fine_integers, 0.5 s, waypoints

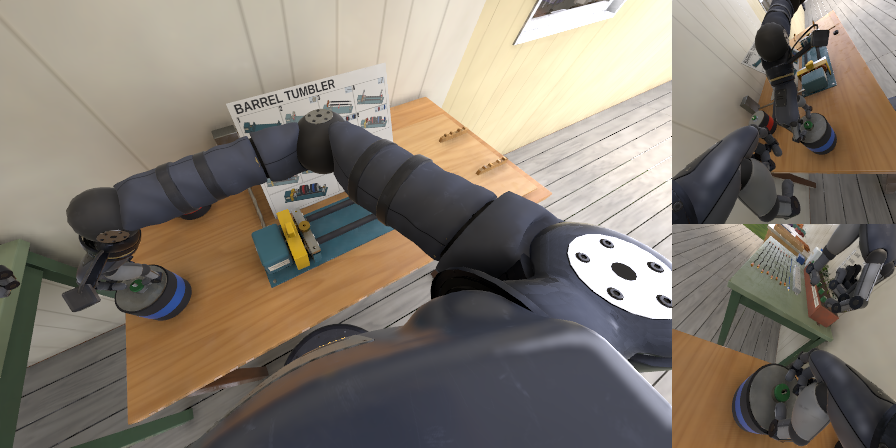R 399 272 939, -3 -3 -100, 26 97 -4, 19, tips 16 23 106, 17 71 108, 7 43 72, -10 41 62, -22 40 56. L 389 402 1041, 0 0 -100, -50 87 0, 21, tips 17 -22 106, 17 -73 107, 6 -43 74, -10 -40 66, -22 -39 59. Base. Camera 112 -29 1387, 47 -22 -85, -43 -90 0
39948,27203,93938,-4033,-30906,576,1944,1633,2265,10616,1670,7118,10780,657,4299,7230,-979,4052,6197,-2150,3991,5648,38921,40222,104056,-8057,30337,-7,2147,1685,-2151,10613,1696,-7268,10725,647,-4328,7437,-978,-4017,6593,-2153,-3874,5911,0,0,0

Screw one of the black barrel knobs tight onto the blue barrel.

39930,27166,95097,-4034,-30907,575,1968,1590,2336,10687,1667,7126,10775,657,4377,7369,-978,4045,6600,-2152,3961,5831,38911,40142,104076,-7986,30403,61,2157,1635,-2093,10637,1720,-7342,10756,649,-4329,7447,-981,-4020,6581,-2131,-3875,5913,7,1,7
